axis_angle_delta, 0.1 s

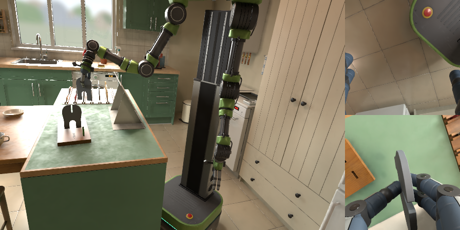R 521 -543 1083, 2 -26 -97, -75 -64 16, 0, tips 0 -8 145, 12 9 147, -12 9 146. L 145 266 628, 8 5 -100, -82 -56 -10, 126, tips 0 75 145, 12 -74 147, -12 -74 147. Base. Camera 1197 733 1427, -73 -59 -34, -65 75 9

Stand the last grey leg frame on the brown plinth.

right position: 5.7 3.2 -2.4; rotation: 0.03 -0.04 1.00 11.5; thumb: 0.0 2.3 -1.3; index: 0.0 -2.1 -1.1; middle: 0.0 -1.9 -1.0
left position: 0.0 0.0 0.0; rotation: 0.83 -0.56 0.02 0.1
base: 0.0 0.0 0.0
